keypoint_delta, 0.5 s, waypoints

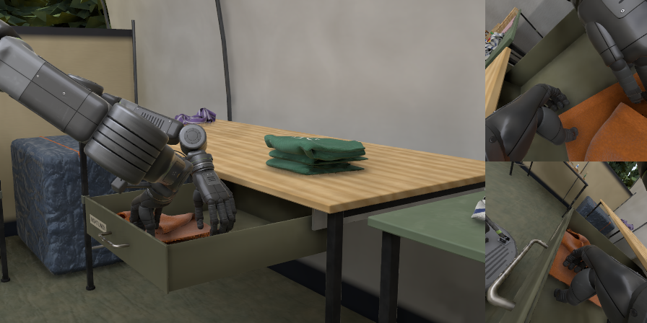R -224 394 1196, -5 99 10, -51 -12 85, 50, tips 15 14 125, 21 79 125, 4 80 125, -12 80 122, -28 81 109. L -86 395 1281, -5 100 7, -57 -9 81, 50, tips 15 -14 124, 21 -78 125, 4 -80 125, -13 -80 122, -27 -82 109. Base. Camera 1062, 0 18 98, 100 0 0

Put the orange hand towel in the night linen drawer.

R500504501492498512504500491t499505500i500493500m500492500r500492500l500492500 L499505501505499493491499513t500494500i500505500m500508500r500508500l500510500 B500500500
